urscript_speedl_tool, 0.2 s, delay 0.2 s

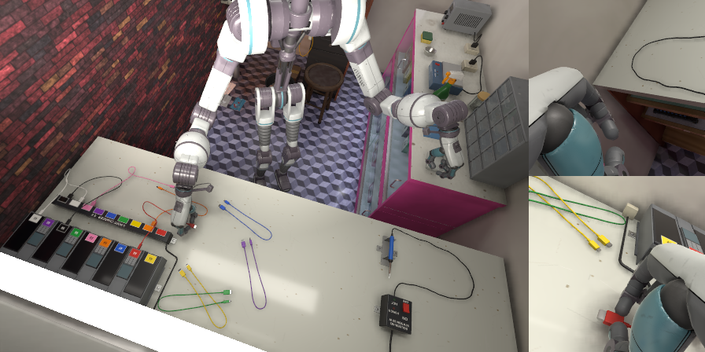R -263 1072 372, 9 99 -4, -43 0 -90, 2, tips 25 42 133, 27 73 135, 9 55 79. L 758 900 567, 1 100 0, -54 1 84, 2, tips 24 -42 133, 27 -75 135, 9 -54 93. Base. Camera 1102, 4 86 50, 100 -5 0

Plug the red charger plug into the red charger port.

speedl(in_tool([-0.078, -0.020, -0.048, -0.16, -0.02, 1.31]), a=5) # right
rq_move(255) # right
set_thumb([0.000, 0.000, 0.000]) # right
set_index([0.000, 0.000, 0.000]) # right
set_middle([0.000, 0.000, 0.000]) # right
speedl(in_tool([0.000, 0.000, 0.000, 0.00, 0.00, 0.00]), a=5) # left
rq_move(250) # left
set_thumb([0.000, 0.000, 0.000]) # left
set_index([0.000, 0.000, 0.000]) # left
set_middle([0.000, 0.000, 0.000]) # left
set_base([0.000, 0.000, 0.00])
